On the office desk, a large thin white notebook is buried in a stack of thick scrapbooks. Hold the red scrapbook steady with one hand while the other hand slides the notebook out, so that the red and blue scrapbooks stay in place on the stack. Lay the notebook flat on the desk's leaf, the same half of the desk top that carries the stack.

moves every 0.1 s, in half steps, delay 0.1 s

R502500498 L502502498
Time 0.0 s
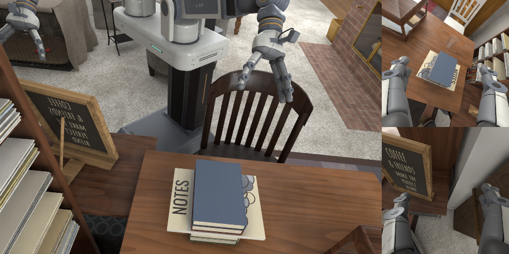C544 R366609440497562421401486494126t500425646i512574647m488574647e386574505 L555586375494564423409464477126t500575645i512426647m488426647e547556440

Lt500502499i500498499m500498499
Lt500510494i500490495m500490495
Lt500519488i500480489m500480489
Lt500523482i500475484m500475484
Lt500519485i500480486m500480486
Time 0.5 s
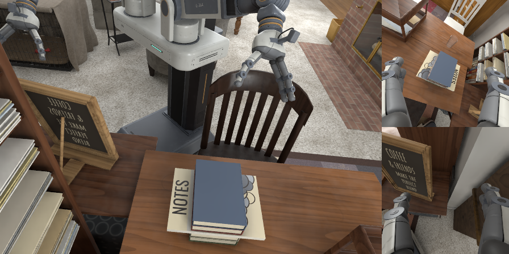C544 R366609440497562421401486494126t500425646i512574647m488574647e386574505 L555586375494564423409464477126t500591635i512409638m488409638e547556440

Lt500511490
hold
hold
R504502498t500501500i500499500m500499500 L502504500t500499500i500500499m500500499
R518504498503502494500t500509500i500491500m500491500 L500508500500502498500i500501500m500501500
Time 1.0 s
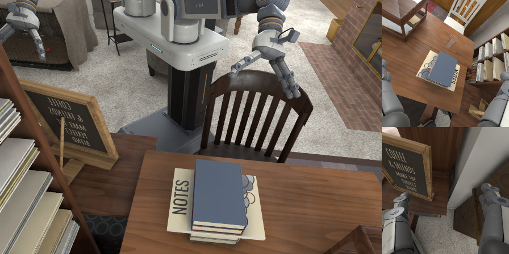C544 R366609440497562421401486494126t500425646i512574647m488574647e386574505 L555586375494564423409464477126t500602626i512398629m488398629e547556440

R538508498505502488500t500512500i500488500m500488500 L498512500502504498500
R561510494506504483500t500511500i500489500m500489500 L496518500502506496500
R581514492508506477500t500508499i500490499m500490499 L496522502505510494500
R598516486509506473500t500507500i500489500m500489500 L494526501505512492500
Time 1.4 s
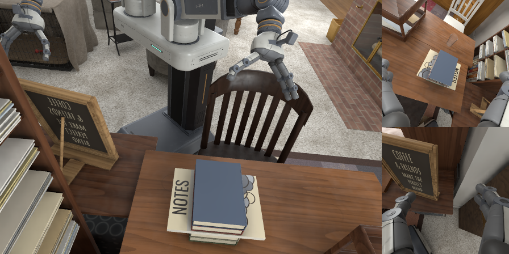C544 R375610439501564424400496496107t500437646i512561647m488561647e393574503 L554588376493565424408467480126t500601626i512401631m488401631e546557440

R605518481509504473500t500506500i500489500m500489500 L494528501505512492500
R607520477507504473500t500506500i500490500m500490500 L492530503505512492500
R607518475507504473500t500507500i500496500m500496500 L492530503505512490500
R607518473505506472500t500507500i500496500m500496500 L494530501505512490500
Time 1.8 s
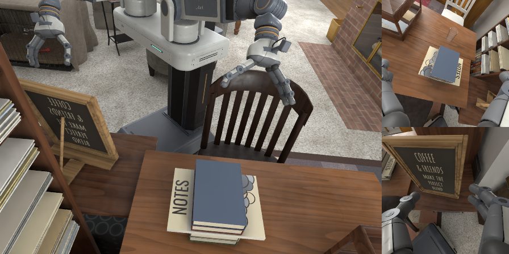C544 R400614435513568427402519501086t500446646i512548647m488548647e406576499 L552594377490568428404474489126t500601626i512401631m488401631e546561439

R606520471505506474500t500501500i500499500m500499500 L494528501505512492500
R606520471503504474500t500503500i500493500m500493500 L494526501505512492500
R606518469503504474500t500501500i500498500m500498500 L492528503505512492500
R606518467503506474500t500503500i500499500m500499500 L492528503505514492500
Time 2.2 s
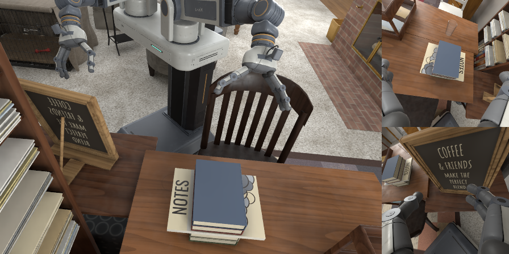C544 R420618429521566428406535505079t500449646i512545647m488545647e419579494 L550599377488571431402480495126t500601626i512401631m488401631e545563439

R604520467501508474500t500510500i500494500m500494500 L492528501503514492500
R604520467499508472500t500503500i500501500m500501500 L494528501503512492500
R604520465499508472500 L492528503505512492500
R604518463499508472500 L492530503505514492500
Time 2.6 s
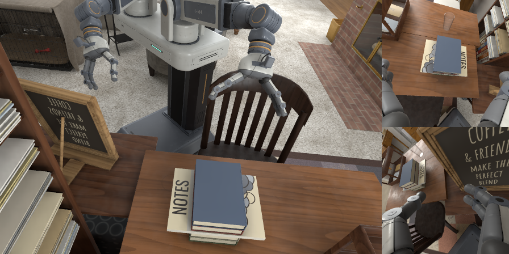C544 R442621422530562427416553510071t500455646i512543647m488543647e432585489 L548605378486574434401485504126t500601626i512401631m488401631e545566438

R602520462497508470500 L492530503505514492500
R603518460497508468500 L492530503505514492500
R601518458498508466500 L492530503503514492500
R599520456498508464500 L494532503503514490500
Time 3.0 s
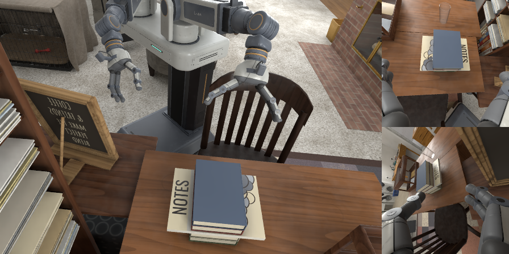C544 R464625414538553424431571514075t500453646i512545647m488545647e445592483 L546611379484577438401491514126t500601626i512401631m488401631e544570437

R593520453496508463500 L492532503505514490500
R584520448496504463500 L492532503505516492500
R576520446498502462500 L492530503503516492500
R565518440500500462500 L492530503503514492500
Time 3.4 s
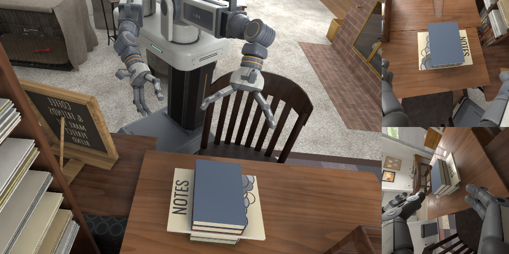C544 R484629403547539421453587515075t500453646i512545647m488545647e455602474 L544617380482579442403497525126t500601626i512401631m488401631e543573436

R555516437500498462500 L492530503505514492500
R541518438500494464500 L492526503505514492500
R528516441499492468500 L494524503503512494500
R515512451500492476500 L496520502502508496500
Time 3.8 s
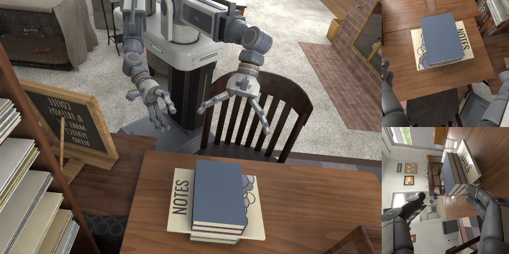C544 R494632390558525423478596515075t500453646i512545647m488545647e458612459 L541623381481582446406501535126t500601626i512401631m488401631e542576435

R508508465502494482500 L498514502500506496500
R504506482 L500508500
hold
hold
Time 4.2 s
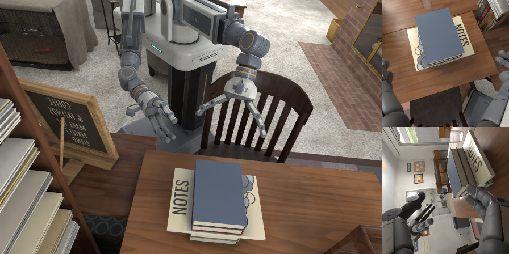C544 R496633384563519425488598515075t500453646i512545647m488545647e457615453 L541625381481582446408504538126t500601626i512401631m488401631e541578435

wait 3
R502502498 L502504498
R504504498
L502504498
R502504498
hold
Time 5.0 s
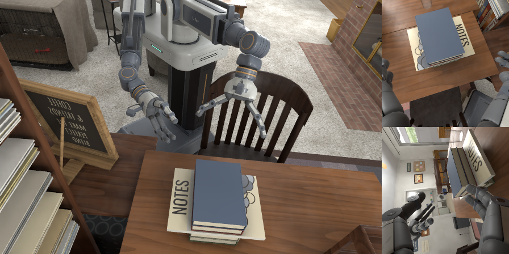C544 R496633384563519425488598515075t500453646i512545647m488545647e457616453 L541625381481582446408503538126t500601626i512401631m488401631e542578435

hold
R502506498 L502506498
R502518498e493514505 L502518498e493512507
R502534498e493530507 L502536498e493528507
R500548500e493542507 L500550500e493540507
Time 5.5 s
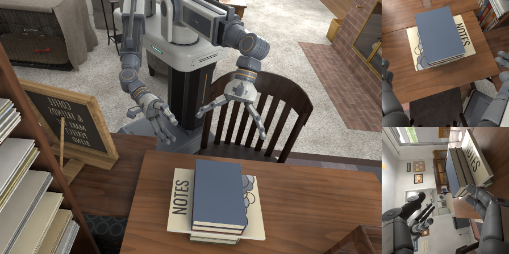C544 R496637384563519425487598515075t500453646i512545647m488545647e457619453 L541629381481582446408503538126t500601626i512401631m488401631e542581435

R500550500e493544507 L500550500e493542507
R500550498e493546505 L502552500e493542507
R502544498e493540505 L502546498e495538506
R502542498e493538505 L502542498e495534506
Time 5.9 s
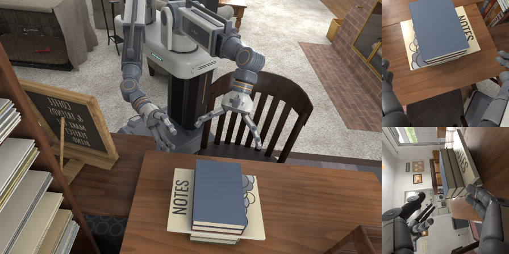C544 R496647384563519425488598515075t500453646i512545647m488545647e457629453 L541639381481582446408503538126t500601626i512401631m488401631e542591435

R502540500e493536505 L502540498e493532505
R502532500e493530507 L502532498e493528507
R502516498 L500518500
R502504498 L500506500
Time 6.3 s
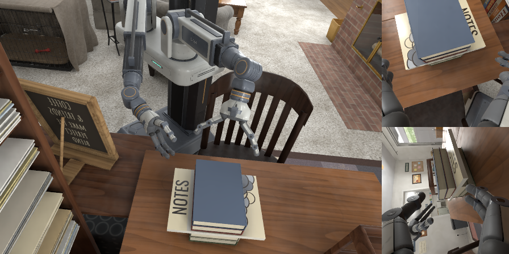C544 R496653384563519425488598515075t500453646i512545647m488545647e457636454 L541645381481582447408503538126t500601626i512401631m488401631e542598435

hold
hold
hold
R502508496500500498500 L503508494498500502500
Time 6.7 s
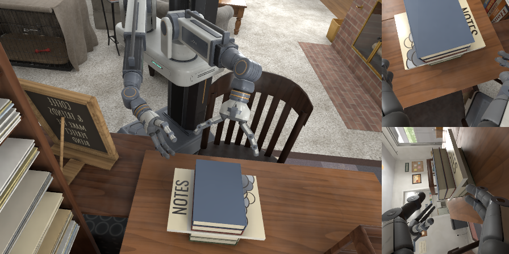C544 R496653384563519425487598515075t500453646i512545647m488545647e457635454 L541645381481582446408503538126t500601626i512401631m488401631e541598435

R503512492498500498500 L503512490494500503500
R505514488496500498500 L501516486487498505500
R508516485494502497500 L502520482483498506500
R512520481494502495500 L504526478479498508500
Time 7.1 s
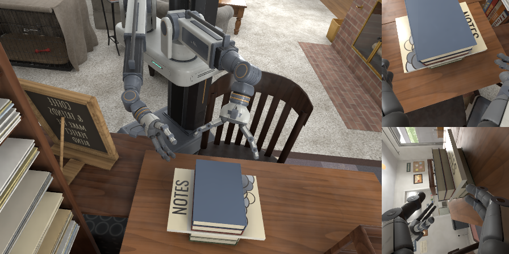C544 R497655382563516424490599512075t500453646i512545647m488545647e458639452 L541648379479577440407504537126t500601626i512401631m488401631e542602436

R514524479494502495500 L505530474475498509500
R515524473494502495500 L501532474471498511500
R517522470494502495500 L501534474469496511500
R521522468494502495500 L499534474467496511500
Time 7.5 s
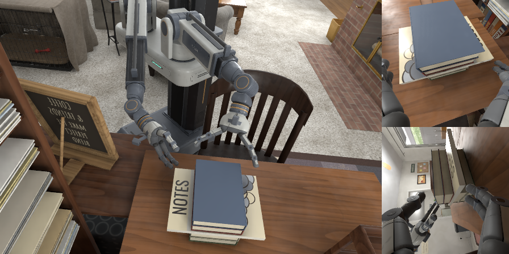C544 R500660377563511423493599508075t500453646i512545647m488545647e460646447 L541654373475561425406504535126t500601626i512401631m488401631e544614439

R524520466494500495500 L496532477467496513500
R524516466496500496500 L492530481467494513500
R523514468496502498500 L490524485469492511500
R523512472 L488518485471492507500
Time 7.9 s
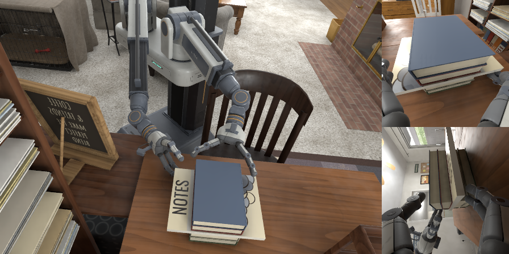C544 R505663370562506422496600505075t500453646i512545647m488545647e465651440 L539659368474540412405504530126t500601626i512401631m488401631e543628442

R521508474 L488514485475494505500
R516506478500500498500 L488512485479494506500
R514504481 L491510487483494504500
R511504487 L493508489490496503500
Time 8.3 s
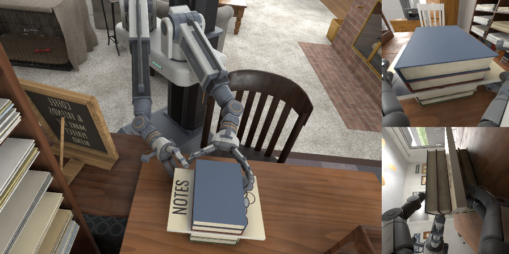C544 R508664365562505422497600504075t500453646i512545647m488545647e468653436 L537661365478524405403505524126t500601626i512401631m488401631e540637442

R509502491 L495506491494496501500
L499506494496498500500
L500504498
hold
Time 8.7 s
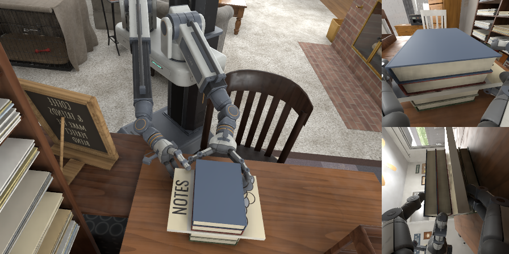C544 R509664364562505422497600504075t500453646i512545647m488545647e469653435 L536661364479521405403506523126t500601626i512401631m488401631e539639441

hold
Lt500492508m500505505
Lt500489510m500510507
Lt500482514m500515510
Lm500516510
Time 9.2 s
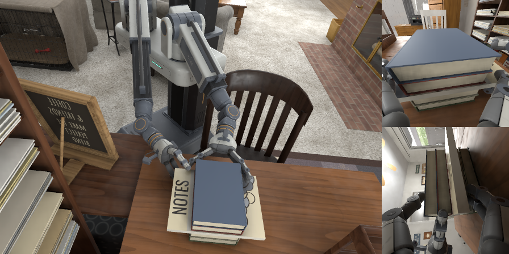C544 R509664364562505422497600504075t500453646i512545647m488545647e469653435 L536661364479521405403506523126t500591635i512401631m488409637e539639442

Lt500484509m500516508
Lt500488506m500517507
Lt500485507m500517507
Lt500485508m500517507
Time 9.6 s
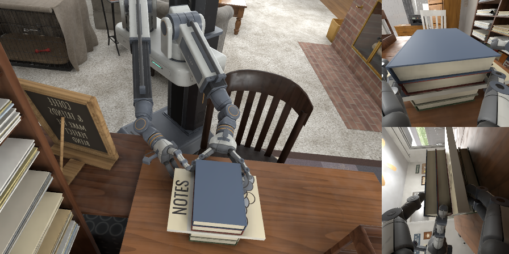C544 R509664364562505422497600504075t500453646i512545647m488545647e469653435 L536661365479521405403506523126t500583641i512401631m488420642e539639442

Lm500517506
R502504498 Lt500485507
hold
Lt500484507m500515506
Rt500510500i500491500m500491500
Rt500518501i500486500m500486500
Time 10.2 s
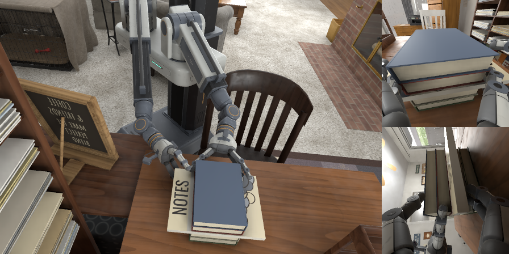C544 R509664364562505422497600504073t500454646i512544647m488544647e469653435 L536661365478521405403506524126t500583641i512401631m488422643e539639442

Rt500521499i500486500m500486500
Rt500526493i500487500m500487500
Rt500525491i500490500m500490500
Rt500524489i500489499m500488499
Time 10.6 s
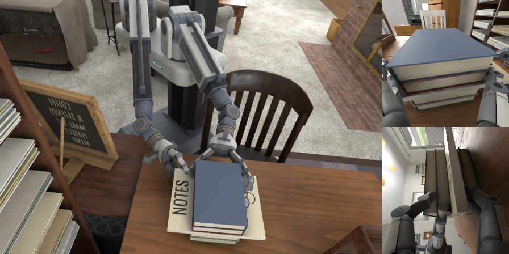C544 R509664364562505422497600505030t500483641i512531647m488531647e469653435 L536661364478521405403506523126t500583642i512401631m488421643e539639442

Rt500522486i500487498m500486498
Rt500519487i500485497m500485497
Rt500516488i500484496m500484496
Rt500514490i500484496m500484496
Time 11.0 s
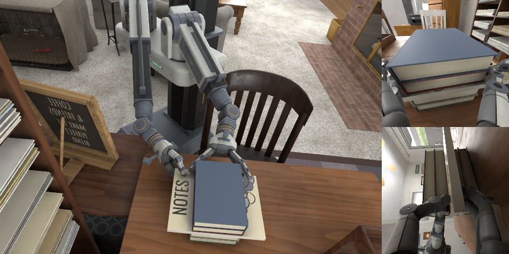C544 R509664364562506422497600505008t500502631i512527647m488528647e469653435 L536661364478521405403505523126t500583642i512401631m488421643e539638442

Rt500514490
hold
R502498500498500500500
hold
hold
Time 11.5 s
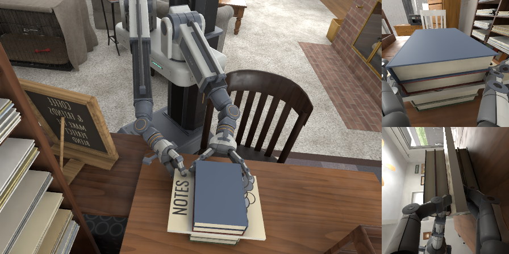C544 R509664364562506422496600505007t500505631i512529648m488529648e469653435 L536661364478521405403506523126t500582642i512401631m488421643e539638442

R497500506 L502500498
R493500511
R486500519
R479500524 L502500498
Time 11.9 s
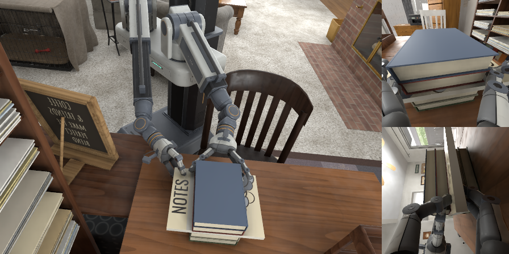C544 R508664366562506422497600504007t500505631i512529648m488529648e468653437 L536661364478521405403506523126t500583642i512401631m488421643e539638442

R477500530
R474500534
R470502541
R465502545500498500500
